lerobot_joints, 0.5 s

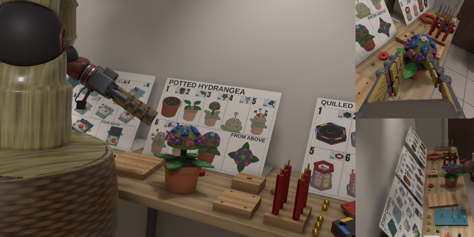R joints -55 15 33 117 -72 65 150, 431 156 198, 61 -63 -49, -61 -76 22, 48. Torso joints 259. Base. Camera -255 -707 412, 67 72 -19, 74 -66 8
{"j1.pos": -54.8, "j2.pos": 15.0, "j3.pos": 33.5, "j4.pos": 116.6, "j5.pos": -71.9, "j6.pos": 64.6, "j7.pos": 149.5, "grip.pos": 37, "t1.pos": 259.1, "forward.pos": 0.0, "left.pos": 0.0, "turn_left.pos": 0.0}

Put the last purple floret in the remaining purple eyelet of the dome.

{"j1.pos": -57.2, "j2.pos": 11.9, "j3.pos": 31.2, "j4.pos": 117.7, "j5.pos": -67.7, "j6.pos": 66.8, "j7.pos": 145.4, "grip.pos": 74, "t1.pos": 259.1, "forward.pos": 0.0, "left.pos": 0.1, "turn_left.pos": 0.0}
